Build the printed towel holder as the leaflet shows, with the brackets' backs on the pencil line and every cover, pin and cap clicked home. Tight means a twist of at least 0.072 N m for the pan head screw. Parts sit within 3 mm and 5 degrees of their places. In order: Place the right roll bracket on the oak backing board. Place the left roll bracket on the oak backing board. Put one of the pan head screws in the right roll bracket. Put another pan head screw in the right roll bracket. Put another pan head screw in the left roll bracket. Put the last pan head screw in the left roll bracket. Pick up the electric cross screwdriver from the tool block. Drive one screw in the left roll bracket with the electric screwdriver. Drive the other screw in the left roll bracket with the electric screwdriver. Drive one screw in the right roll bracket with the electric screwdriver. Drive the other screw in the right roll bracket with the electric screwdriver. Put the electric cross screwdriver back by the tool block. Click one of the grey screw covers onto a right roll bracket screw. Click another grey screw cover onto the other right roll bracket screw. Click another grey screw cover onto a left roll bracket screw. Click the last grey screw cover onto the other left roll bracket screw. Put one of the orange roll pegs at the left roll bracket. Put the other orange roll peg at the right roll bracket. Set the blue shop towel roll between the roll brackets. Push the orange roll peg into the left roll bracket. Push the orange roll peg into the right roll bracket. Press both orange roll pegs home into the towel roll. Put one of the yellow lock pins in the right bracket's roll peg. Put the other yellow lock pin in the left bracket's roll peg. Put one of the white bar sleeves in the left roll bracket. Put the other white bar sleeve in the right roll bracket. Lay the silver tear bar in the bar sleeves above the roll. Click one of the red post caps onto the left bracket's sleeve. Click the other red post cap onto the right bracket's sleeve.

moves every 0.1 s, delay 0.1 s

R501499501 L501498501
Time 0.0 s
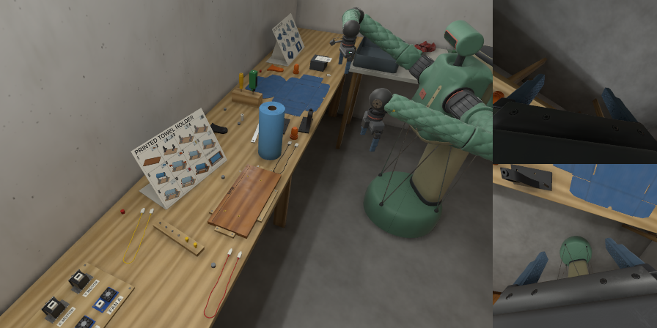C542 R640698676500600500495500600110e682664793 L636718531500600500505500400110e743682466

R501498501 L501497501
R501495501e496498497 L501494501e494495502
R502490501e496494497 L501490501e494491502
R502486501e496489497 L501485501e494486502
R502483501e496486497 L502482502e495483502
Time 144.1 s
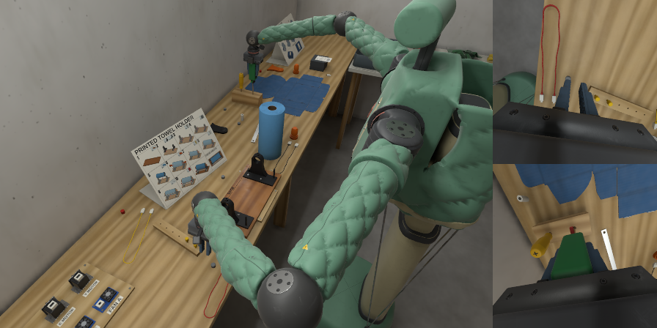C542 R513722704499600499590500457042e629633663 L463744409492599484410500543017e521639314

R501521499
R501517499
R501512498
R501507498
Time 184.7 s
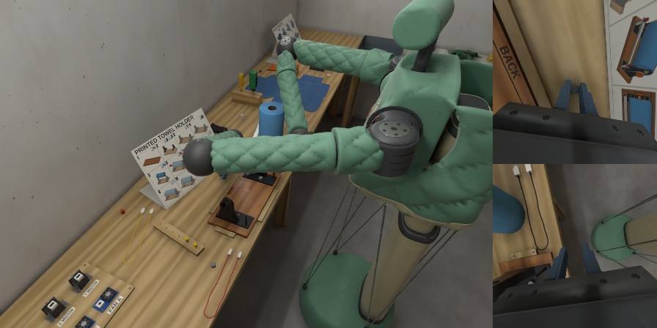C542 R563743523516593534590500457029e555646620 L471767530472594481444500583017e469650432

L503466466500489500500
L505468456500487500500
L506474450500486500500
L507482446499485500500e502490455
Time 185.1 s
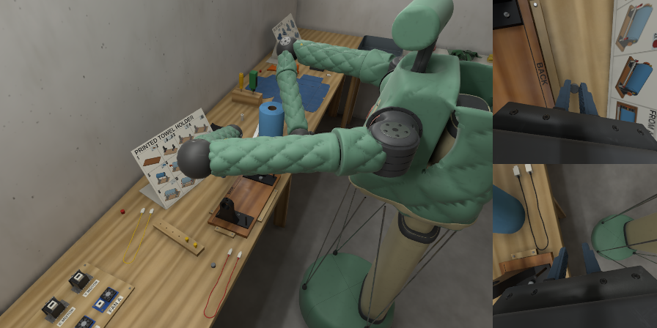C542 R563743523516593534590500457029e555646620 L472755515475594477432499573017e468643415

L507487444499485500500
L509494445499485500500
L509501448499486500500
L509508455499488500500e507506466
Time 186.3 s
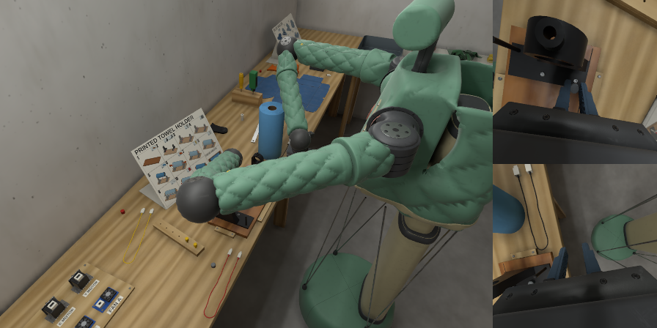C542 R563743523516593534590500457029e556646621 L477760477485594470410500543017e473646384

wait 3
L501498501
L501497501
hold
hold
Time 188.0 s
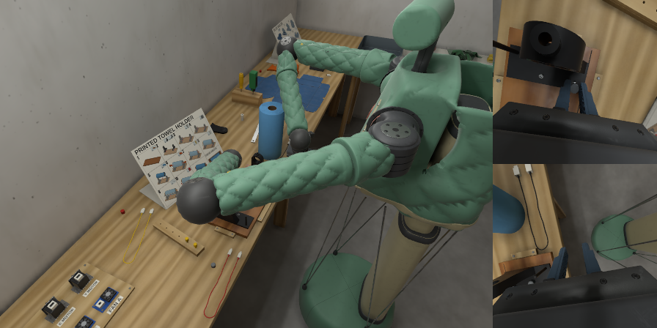C542 R563743523516593534590500457029e556646621 L476760475485594470410500543017e474646382

L500506499
L500505500
L501503500
L501503500500500500500
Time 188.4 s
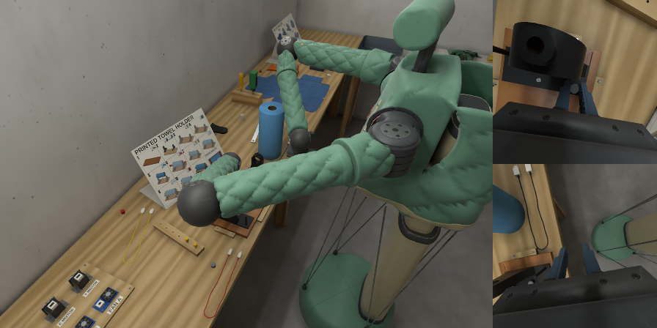C542 R563743523516593534590500457029e556646621 L476762474485594469410500543017e474647383

hold
hold
L501499500
L501494501
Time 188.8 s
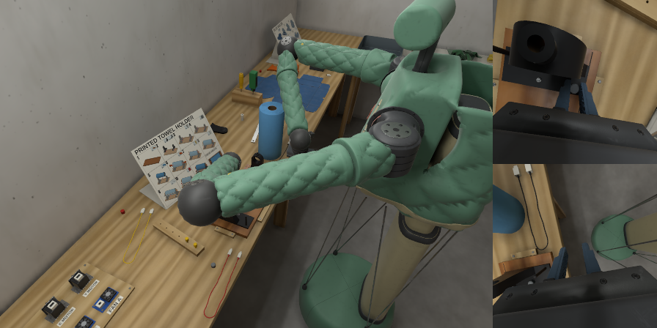C542 R563743523516593534590500457029e556646621 L476762474485594469410500543017e474647383

L503491504
L505490507
L506493508
L505495507e497500510
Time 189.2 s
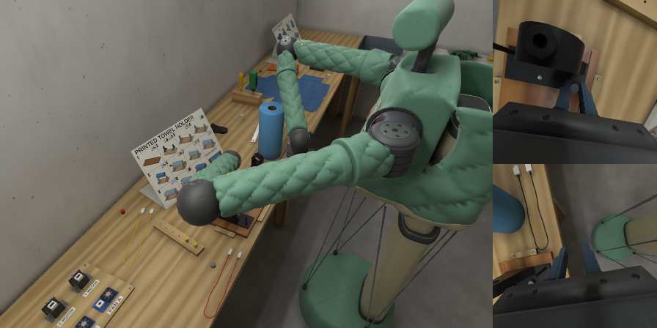C542 R563743523516593534590500457029e556646621 L477760476485594470410500543017e473646384

L504497505e497498509
hold
hold
hold
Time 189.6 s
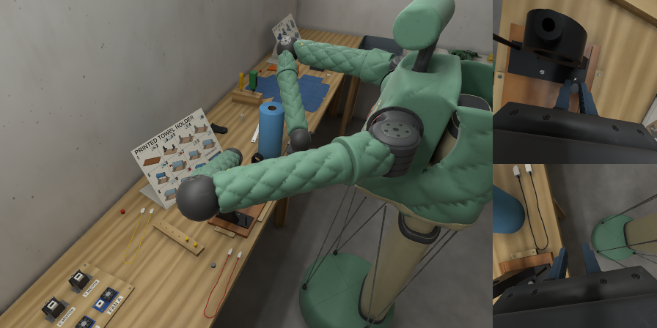C542 R563743523516593534590500457029e556646621 L477759478485594470410500543017e473645385

hold
hold
hold
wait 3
L498500494
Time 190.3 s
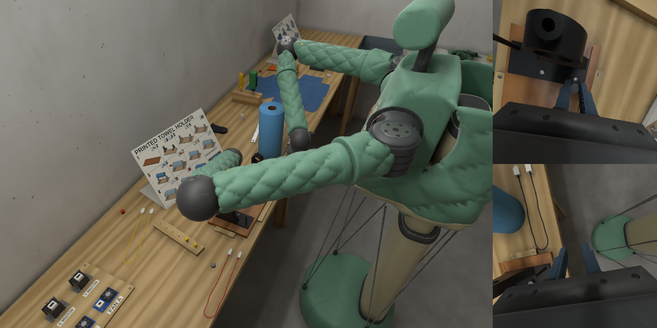C542 R563743523516593534590500457029e556646621 L477759478485594470410500543017e473645385

L495501489
L496504490
L499506496
L501507499
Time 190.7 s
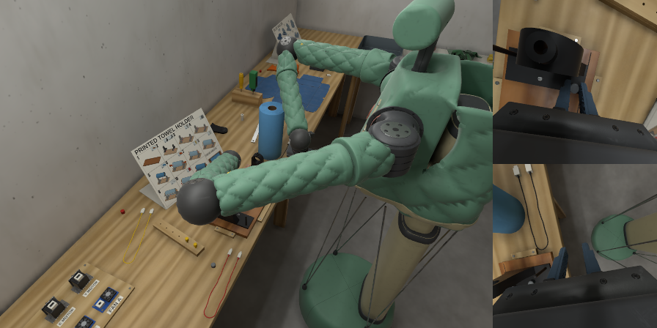C542 R563743523516593534590500457029e556646621 L476761474485594470410500543017e474646382

L501506500
hold
L501500500
hold
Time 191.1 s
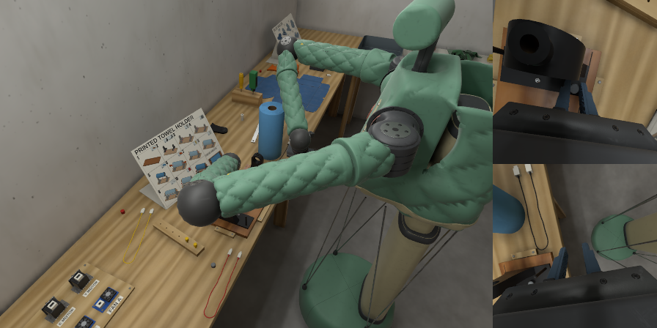C542 R563743523516593534590500457029e556646621 L476763474485594469410500543017e474647383

hold
L501500500500500500510
hold
hold
hold
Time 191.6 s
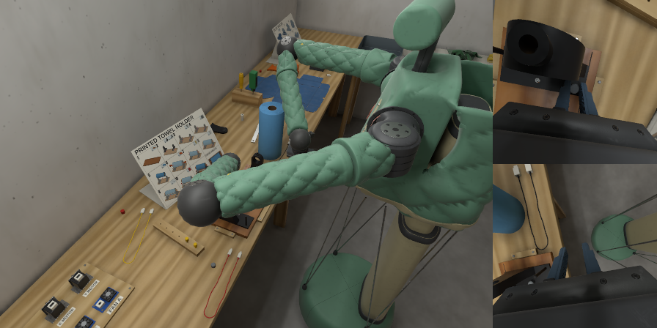C542 R563743523516593534590500457029e556646621 L475763474485594470410500543027e474647383

L502495500
L502488500
L502486500
L500489498
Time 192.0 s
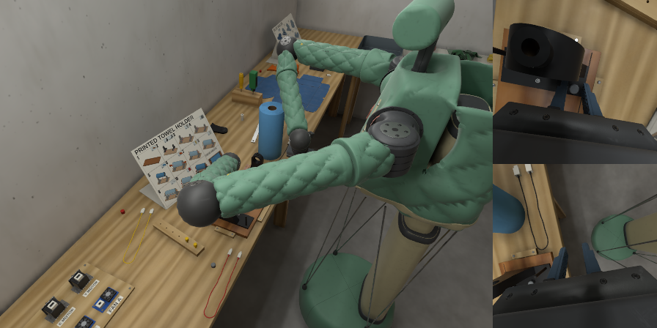C542 R563743523516593534590500457029e556646621 L475761474485594470410500543027e474646382

L500494497
hold
hold
L501499501500500500473
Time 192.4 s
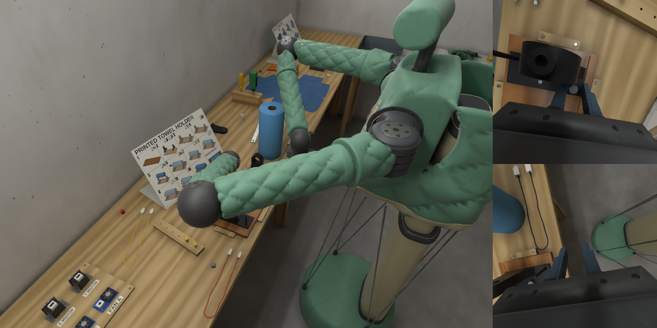C542 R563743523516593534590500457029e556646621 L475759473485594470410500543027e474645380

hold
hold
hold
hold
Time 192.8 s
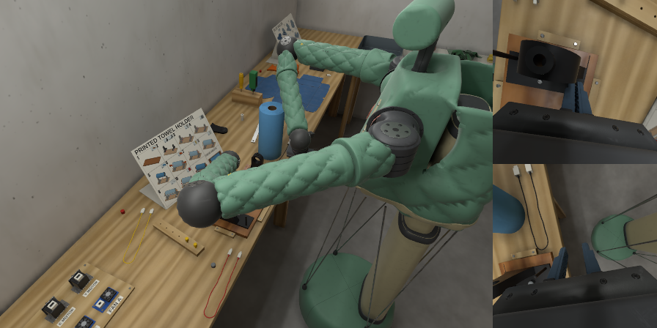C542 R563743523516593534590500457029e556646621 L475759473485594470410500543000e474645380

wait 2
L501502500
L501505500
L501507500
L501507500
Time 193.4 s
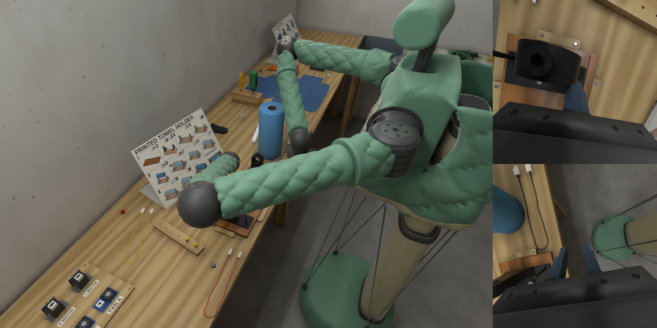C542 R563743523516593534590500457029e556646621 L475761473485594470410500543000e474646381

L501509499
L501511498
L501514498e498506508
L500515498e498506508
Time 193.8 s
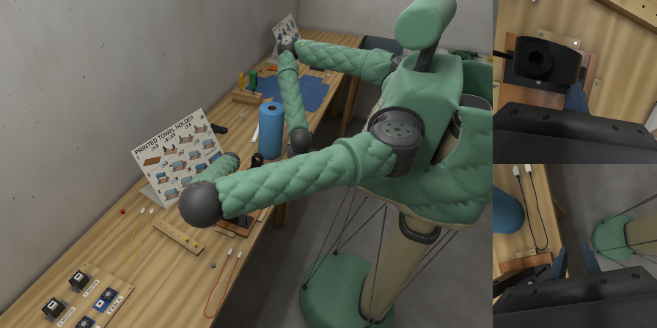C542 R563743523516593534590500457029e556646621 L475761473485594470410499543000e474646381

L500516498e499510506
hold
L501516497500500500500
hold
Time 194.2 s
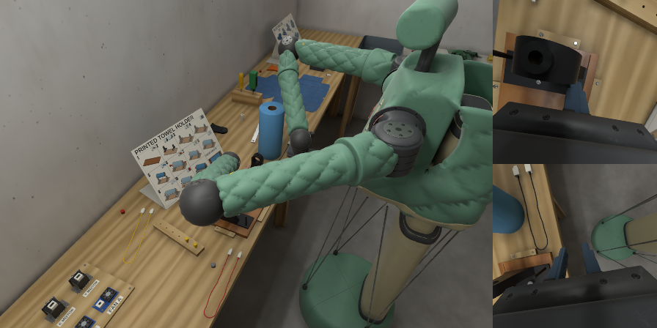C542 R563743523516593534590500457029e556646621 L475761473485594469410500543000e474646382

hold
hold
L501510498
L501505499
L502500500
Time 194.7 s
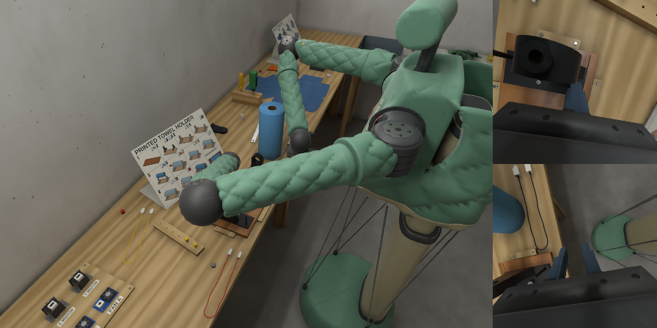C542 R563743523516593534590500457029e556646621 L475761473485594469410500543000e474646382

L502497500
L502496500
L502496500500500501527
hold
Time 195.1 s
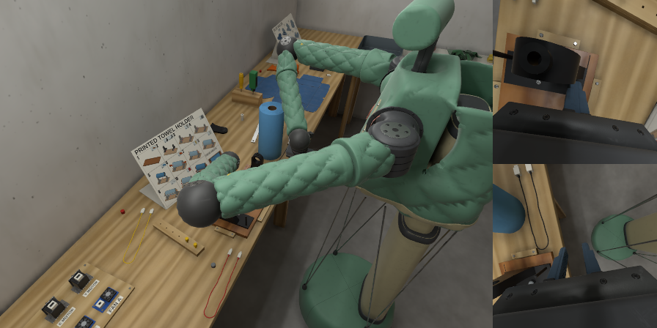C542 R563743523516593534590500457029e556646621 L475761473485594469410500543000e474646381

hold
hold
hold
hold
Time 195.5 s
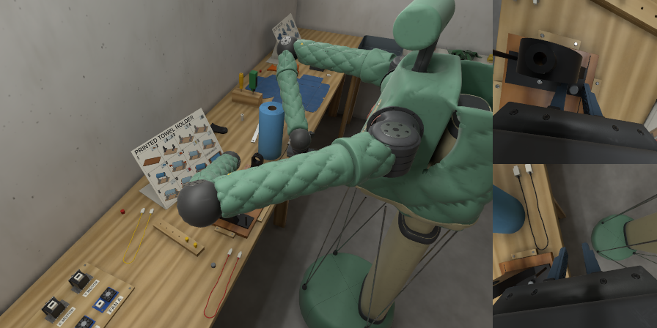C542 R563743523516593534590500457029e556646621 L475760473485594469410500543027e474646381

L501500501
L502502502
L503504504
L503505503
L502505501
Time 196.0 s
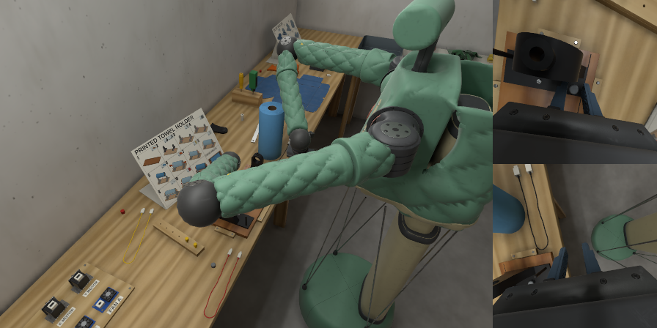C542 R563743523516593534590500457029e556646621 L476762474485594469410500543027e474647383

hold
L501500500
L501499501500500500473
hold
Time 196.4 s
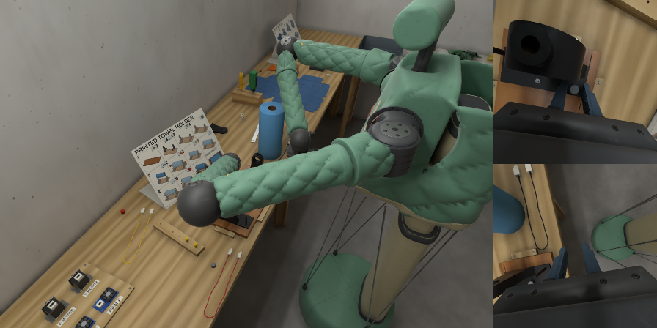C542 R563743523516593534590500457029e556646621 L475763474485594469410500543027e474647383

hold
hold
L501498500
L501497500
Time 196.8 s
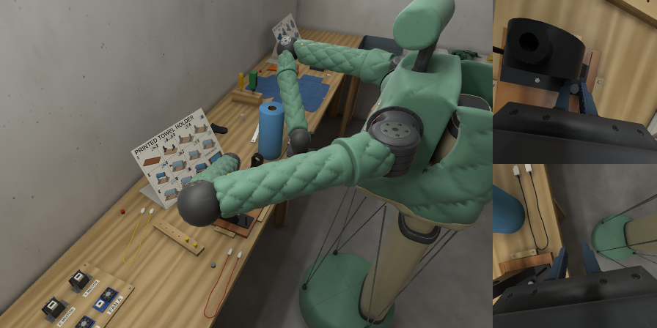C542 R563743523516593534590500457029e556646621 L476763474485594469410500543017e474647383

L501496500
hold
hold
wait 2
L503494502
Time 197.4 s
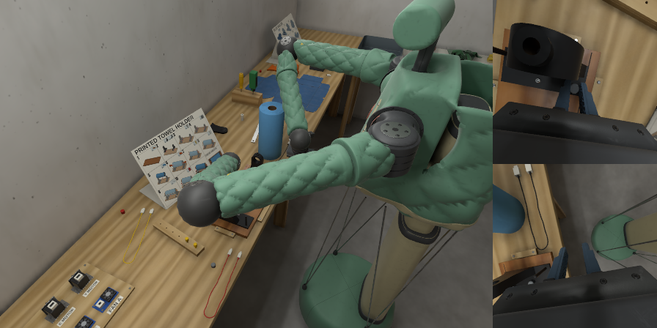C542 R563743523516593534590500457029e556646621 L475762474485594469410500543017e474647383

L504489505
L505489508e497497508
L505493508e496497513
L504496506e497499508
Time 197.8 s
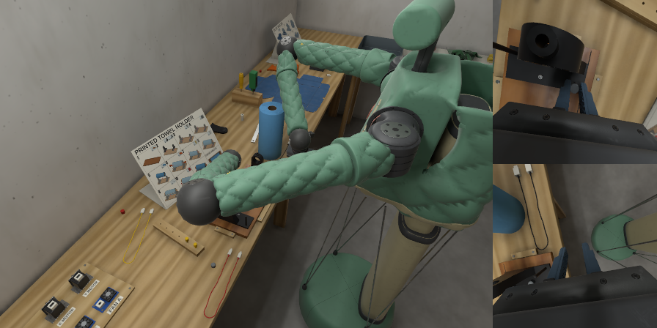C542 R563743523516593534590500457029e556646621 L477759476485594469410500543017e473645384

hold
hold
hold
hold
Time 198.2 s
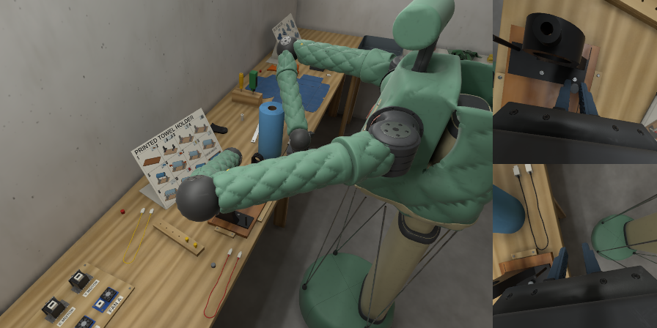C542 R563743523516593534590500457029e555646621 L477759477485594469410500543017e473645385

hold
hold
hold
hold
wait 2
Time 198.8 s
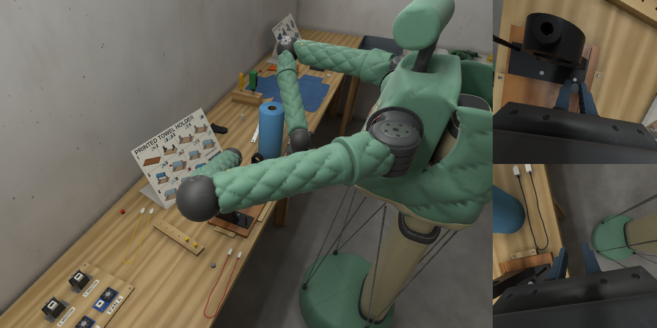C542 R563743523516593534590500457029e556646621 L477759477485594469410500543017e473645385

L499500494
L497502489
L497506491
L499507496
L500507500
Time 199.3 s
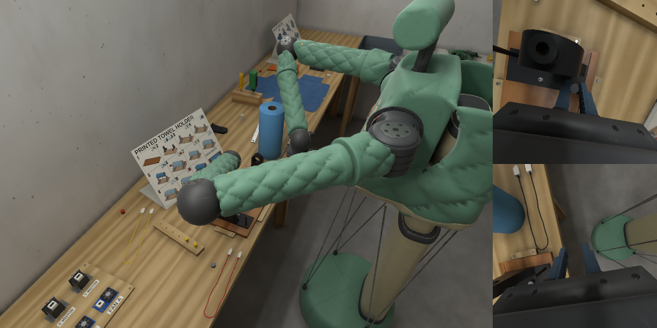C542 R563743523516593534590500457029e556646621 L476761474485594469410500543017e474646382

L501506501
hold
hold
hold
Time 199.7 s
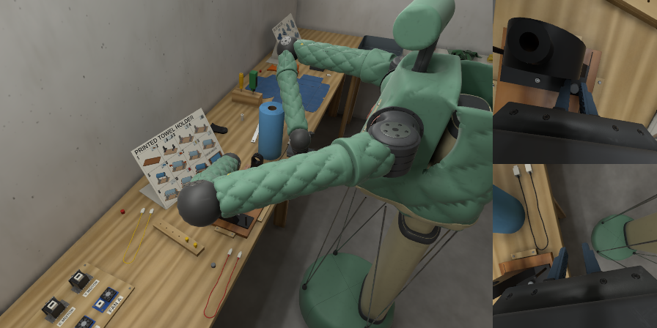C542 R563743523516593534590500457029e556646621 L476763474485594469410500543017e474647383

L501500500501500500510
hold
hold
hold
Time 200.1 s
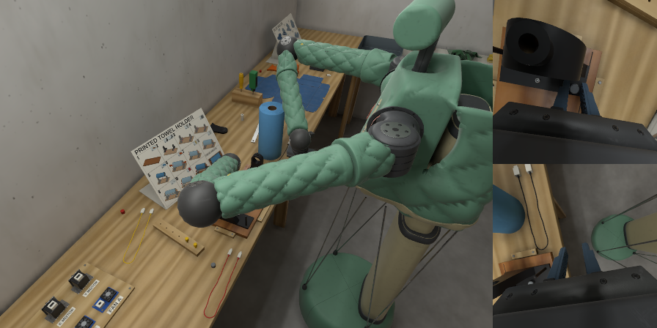C542 R563743523516593534590500457029e556646621 L475764474485594470410500543027e474648382

L501497500
L502491500
L502486500
L501487499
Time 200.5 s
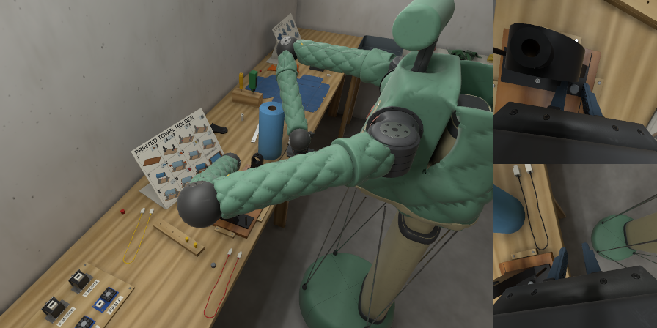C542 R563743523516593534590500457029e556646621 L476761474485594470410500543027e474646381

L500492498
L500496498
hold
hold
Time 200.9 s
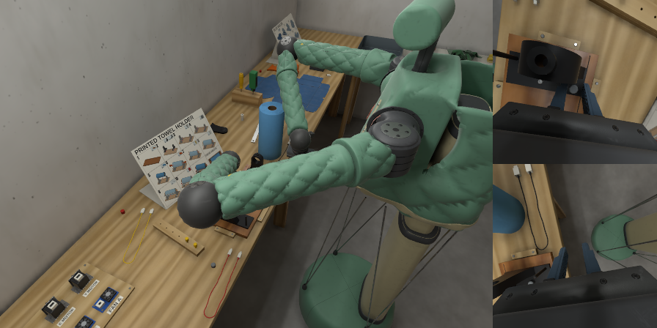C542 R563743523516593534590500457029e556646621 L475759473485594470410500543027e475646380

L502498501500500500473
hold
hold
L501499500
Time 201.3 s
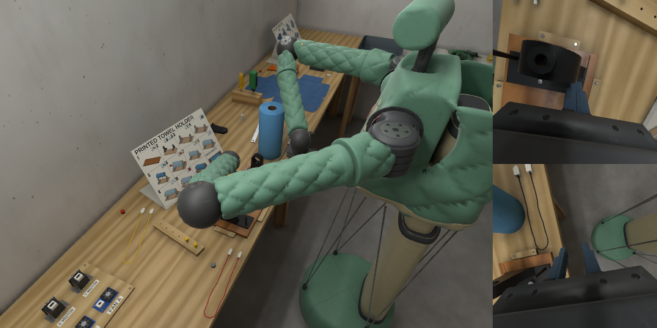C542 R563743523516593534590500457029e556646621 L475759473485594470410500543000e475645380

hold
L501502500e498502508
L501506500e498504509
L501507500
L501507499
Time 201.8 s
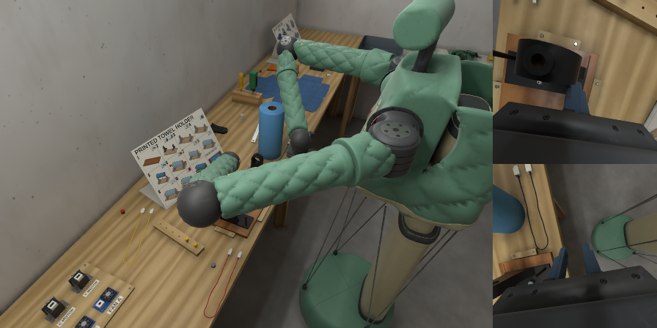C542 R563743523516593534590500457029e556646621 L475761473485594470410500543000e474646381

L501508499
L500511499
L500513498
L500515498
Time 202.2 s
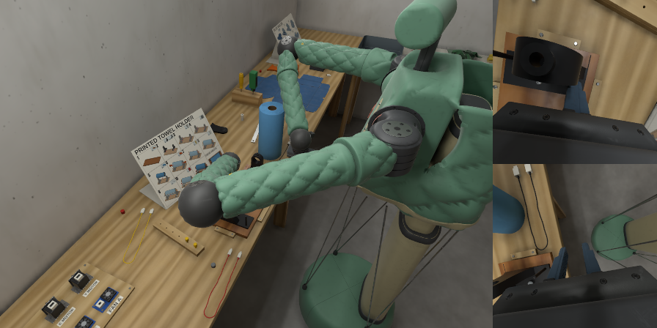C542 R564743523516593534590500457029e556646620 L475761473485594470410499543000e474646381

hold
hold
hold
L501510499500500500500
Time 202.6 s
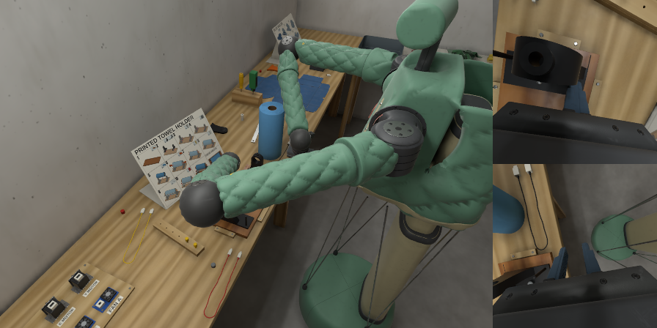C542 R563743523516593534590500457029e556646621 L475761473485594469410500543000e474646381

L501505499
L501500500
L502496500
hold
